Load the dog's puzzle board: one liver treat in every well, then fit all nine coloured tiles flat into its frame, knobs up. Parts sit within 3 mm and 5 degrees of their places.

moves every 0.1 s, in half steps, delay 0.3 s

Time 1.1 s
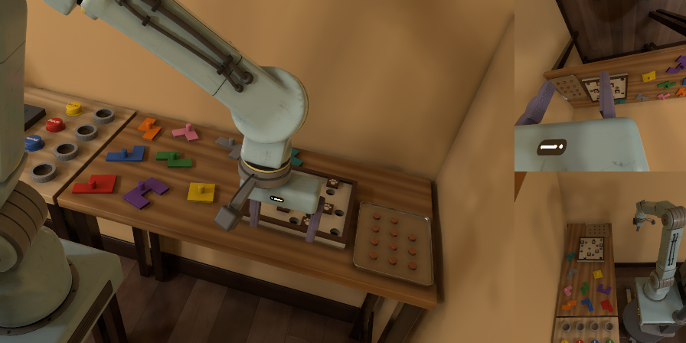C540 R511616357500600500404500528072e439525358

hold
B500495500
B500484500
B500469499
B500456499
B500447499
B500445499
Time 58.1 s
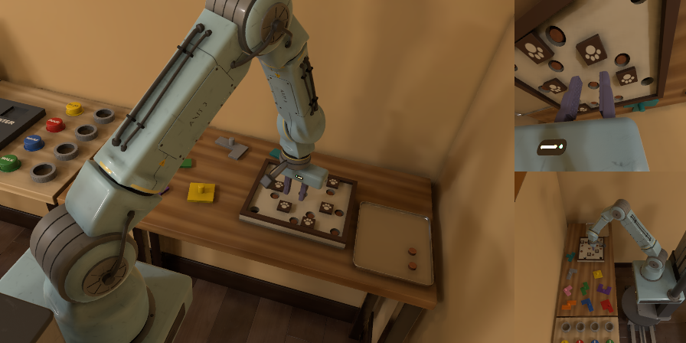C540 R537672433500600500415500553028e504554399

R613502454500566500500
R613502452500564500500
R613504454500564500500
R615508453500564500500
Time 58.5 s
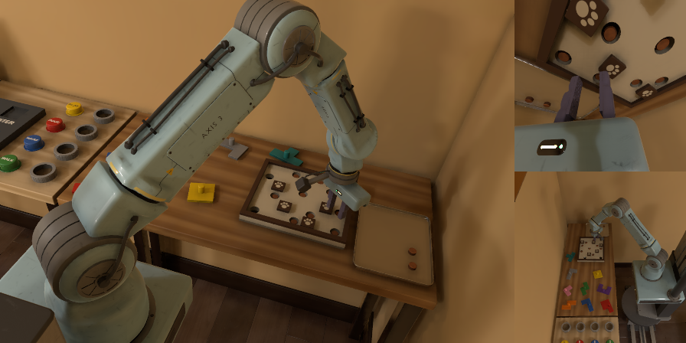C540 R562672423500600500450500587028e514560395

R611512452500562500500
R600514458500558500500
R572514470500542500500
R545510482500526500500
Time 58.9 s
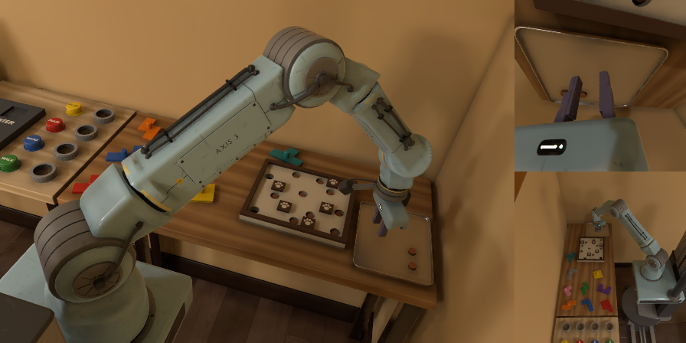C540 R586673413500600500496500600028e525571393

R521506492
hold
R500500500
hold
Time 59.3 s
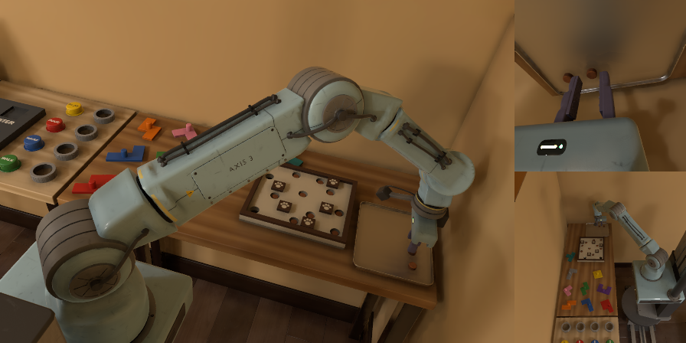C540 R601675406499600500527500596028e533583390

R500502500
R501512496
R502520491500502500500
R502520493
R499516498
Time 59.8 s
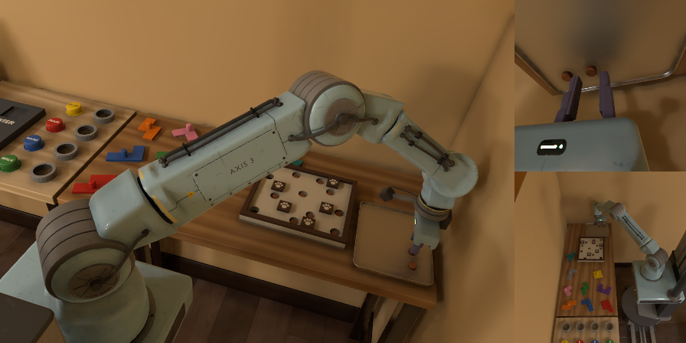C540 R603676406500600500529500596028e533584390

R500510500
R500504500500500500485
hold
hold
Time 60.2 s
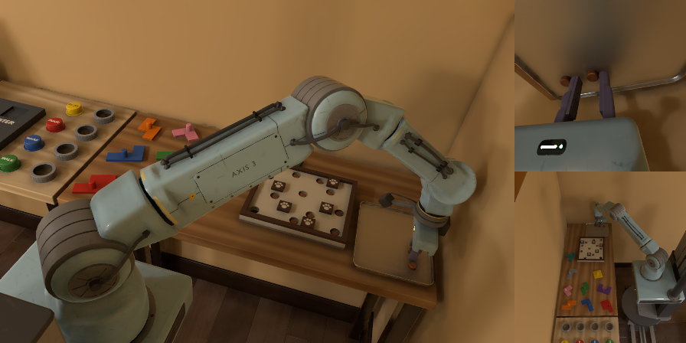C540 R603680405500600500530500595028e534586390

hold
R499502498500500500494
hold
R500500500
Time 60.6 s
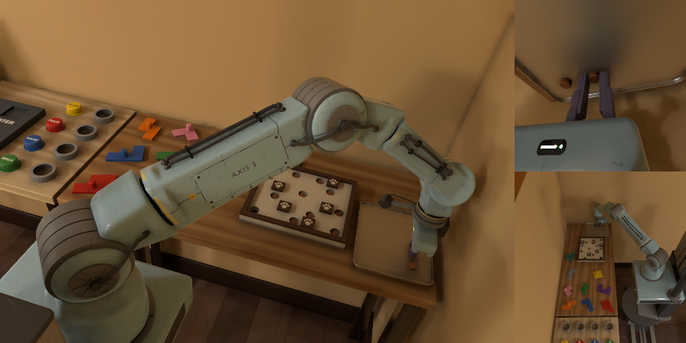C540 R603680405500600500530500595016e534586390

R500492500500500500506
R500480500
R500468500
R498464501
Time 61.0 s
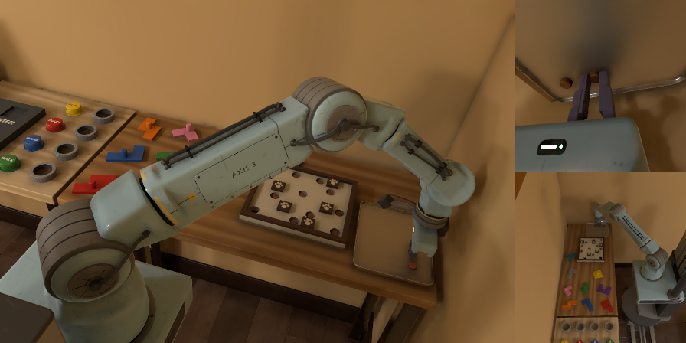C540 R603680405500600500530500595014e534586390

R486468508
R470476519
R443486540500498500500
R419496556
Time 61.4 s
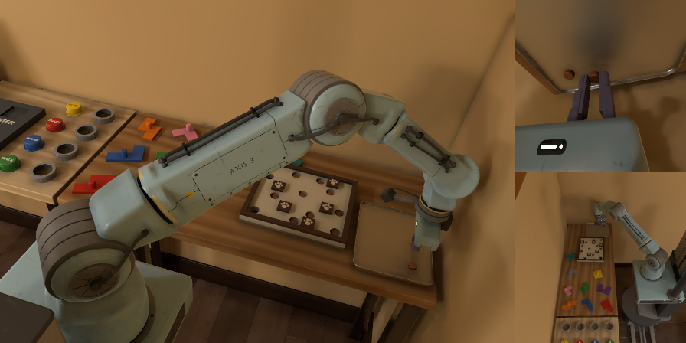C540 R603674405500600500530500595015e533583389

R406500563
R402500565
R400498565
R399498568
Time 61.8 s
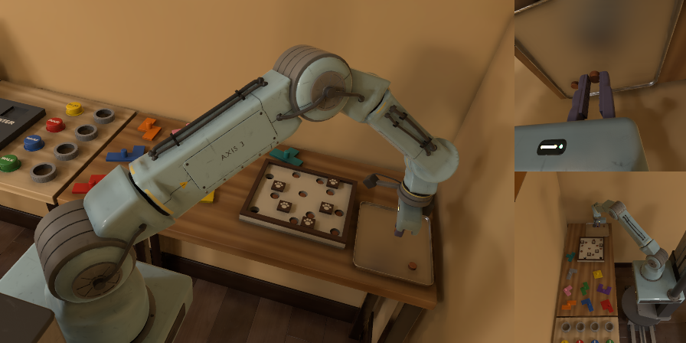C540 R591671412500600500529500596015e525574395

R401500567
R400502565
R400500565
R400500565
